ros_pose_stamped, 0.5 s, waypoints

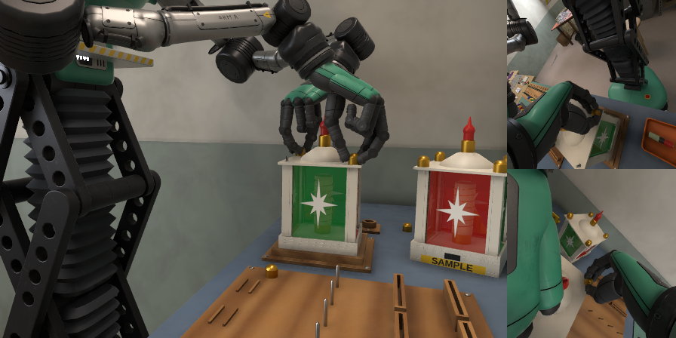R 473 26 973, 0 1 -100, 99 14 0, 8, tips 12 36 123, 24 57 125, 6 60 125, -10 42 56, -22 42 51. L 373 129 975, 0 0 -100, 70 72 0, 8, tips 15 -35 124, 24 -59 125, 6 -57 125, -10 -43 56, -22 -42 51. Base. Camera 523 -604 1028, -31 94 -13, 95 31 0
right_pose: {position: {x: 0.4734, y: 0.0262, z: 0.9727}, orientation: {x: -0.655, y: -0.755, z: -0.002, w: 0.003}}
right_gripper: {position: 0.0081}
right_thumb: {thumb_x: 0.0119, thumb_y: 0.0356, thumb_z: 0.1230}
right_index: {index_x: 0.0243, index_y: 0.0575, index_z: 0.1249}
right_middle: {middle_x: 0.0059, middle_y: 0.0599, middle_z: 0.1250}
right_ring: {ring_x: -0.0104, ring_y: 0.0420, ring_z: 0.0561}
right_little: {little_x: -0.0219, little_y: 0.0416, little_z: 0.0509}
left_pose: {position: {x: 0.3727, y: 0.1294, z: 0.9747}, orientation: {x: -0.376, y: -0.927, z: -0.002, w: 0.001}}
left_gripper: {position: 0.0085}
left_thumb: {thumb_x: 0.0154, thumb_y: -0.0347, thumb_z: 0.1236}
left_index: {index_x: 0.0244, index_y: -0.0589, index_z: 0.1251}
left_middle: {middle_x: 0.0061, middle_y: -0.0574, middle_z: 0.1250}
left_ring: {ring_x: -0.0105, ring_y: -0.0433, ring_z: 0.0556}
left_little: {little_x: -0.0219, little_y: -0.0419, little_z: 0.0511}
base: {forward: 0.0000, left: 0.0000, turn_left: 0.000}

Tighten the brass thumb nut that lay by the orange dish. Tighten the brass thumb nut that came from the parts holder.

right_pose: {position: {x: 0.4755, y: 0.0269, z: 0.9744}, orientation: {x: -0.573, y: -0.820, z: 0.001, w: 0.000}}
right_gripper: {position: 0.0127}
right_thumb: {thumb_x: 0.0121, thumb_y: 0.0325, thumb_z: 0.1236}
right_index: {index_x: 0.0243, index_y: 0.0602, index_z: 0.1249}
right_middle: {middle_x: 0.0060, middle_y: 0.0624, middle_z: 0.1254}
right_ring: {ring_x: -0.0104, ring_y: 0.0412, ring_z: 0.0561}
right_little: {little_x: -0.0212, little_y: 0.0408, little_z: 0.0514}
left_pose: {position: {x: 0.3712, y: 0.1297, z: 0.9740}, orientation: {x: -0.273, y: -0.962, z: -0.002, w: 0.001}}
left_gripper: {position: 0.0130}
left_thumb: {thumb_x: 0.0179, thumb_y: -0.0320, thumb_z: 0.1242}
left_index: {index_x: 0.0240, index_y: -0.0613, index_z: 0.1253}
left_middle: {middle_x: 0.0061, middle_y: -0.0597, middle_z: 0.1254}
left_ring: {ring_x: -0.0107, ring_y: -0.0437, ring_z: 0.0553}
left_little: {little_x: -0.0214, little_y: -0.0418, little_z: 0.0511}
base: {forward: -0.0001, left: -0.0001, turn_left: 0.000}
